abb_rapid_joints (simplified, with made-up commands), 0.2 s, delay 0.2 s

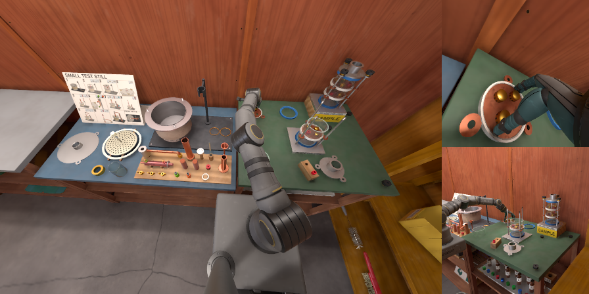R joints -27 77 -58 49 43 40 24, 706 2 23, 1 -1 -100, 87 -50 1, 80, tips 13 -8 104, 18 84 106, 3 87 106. Torso joints 508. Base. Camera 10 163 666, 54 3 -84, 6 -100 0
MoveAbsJ [-27.1,77.3,-57.9,48.9,43.2,40.1,24.4], v10, fine, tool0;
g_MoveTo 80.5;
Set_thumb [12.9,-7.6,104.1];
Set_index [17.7,84.4,105.8];
Set_middle [3.4,86.6,105.6];
Set_torso [507.7];
Set_base [0.0,0.0,0.0];

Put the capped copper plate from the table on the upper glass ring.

MoveAbsJ [-26.9,77.9,-57.7,48.4,43.2,39.9,24.8], v20, fine, tool0;
g_MoveTo 68.7;
Set_thumb [12.9,-0.6,105.1];
Set_index [17.7,82.4,105.8];
Set_middle [3.3,81.5,105.4];
